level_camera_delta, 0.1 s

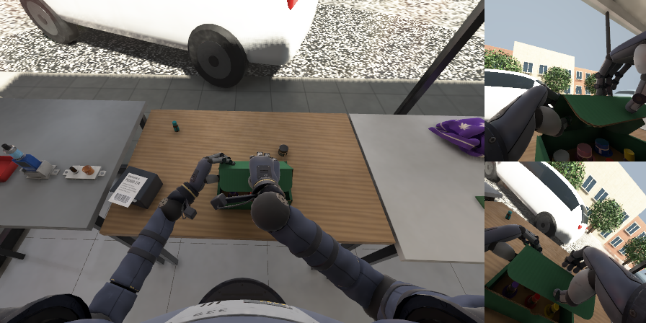R 39 519 322, 0 93 37, 0 -37 93, 49, tips 15 15 125, 21 79 125, 4 78 125, -13 80 121, -28 81 109. L -38 566 382, 85 36 39, 1 72 -70, 3, tips 15 -40 123, 21 -58 125, 4 -58 124, -12 -58 121, -27 -58 109. Base. Head 0 54. Camera 706, 0 81 58, 100 0 0

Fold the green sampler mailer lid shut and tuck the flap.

R501511507510500500499t500500500i500500500m500500500r500500500 L501500500500500500497t503479491i499512495m500505498r500504498l500501500 E500499
